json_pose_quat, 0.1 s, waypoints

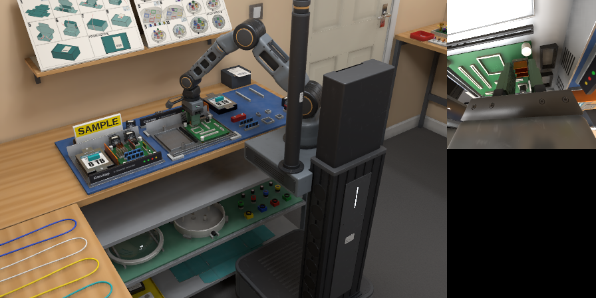R 482 246 913, 1 0 -100, 100 -1 1, 27. Base. Camera -1029 1065 1810, 72 -46 -52, -55 -83 -2
{"arm": {"position": [0.482, 0.246, 0.913], "rotation": [0.003, 0.711, 0.703, 0.002], "gripper": 0.027}, "base": [0.000, 0.000, 0.000]}

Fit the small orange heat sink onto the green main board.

{"arm": {"position": [0.482, 0.247, 0.912], "rotation": [0.000, 0.711, 0.703, 0.003], "gripper": 0.036}, "base": [0.000, 0.000, -0.001]}
